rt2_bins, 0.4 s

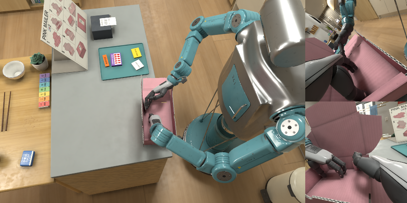R 455 -61 851, 18 79 -58, 97 -23 0, 1, tips 54 90 71, 21 106 124, 5 106 125. L 499 44 838, 12 1 -99, 3 100 1, 70, tips 15 -5 124, 21 -90 125, 4 -89 125. Base. Camera 612 421 1907, -11 -44 -89, -98 18 4

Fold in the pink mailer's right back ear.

0 129 128 128 129 128 127 245 128 128 128 129 130 127 127 129 128 128 128 128 128 128 128 59 128 128 128 128 128 128 128 128 128 128 128 128
